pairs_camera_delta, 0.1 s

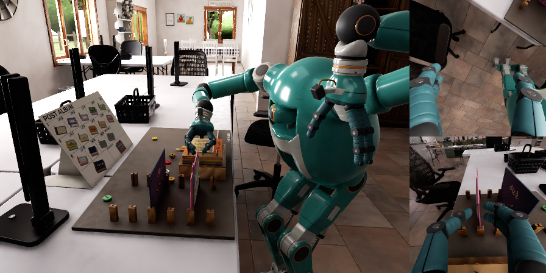R -19 42 957, -7 67 -74, -100 -4 6, 19, tips 0 -18 145, 12 18 146, -12 18 146. L 279 14 599, -1 94 35, -35 -34 88, 126, tips 0 75 145, 12 -74 147, -12 -74 147. Base. Camera 1275, 1 -94 -35

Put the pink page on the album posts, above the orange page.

R: position x=+0 y=+8 z=-10 rotation rx=+0.4 ry=-0.1 rz=+0.4 grip=-1 thumb thumb_x=+0 thumb_y=+0 thumb_z=+0 index index_x=+0 index_y=+0 index_z=+0 middle middle_x=+0 middle_y=+0 middle_z=+0 | L: position x=+0 y=+0 z=+0 | base forward=+0 left=+0 turn_left=+0.0
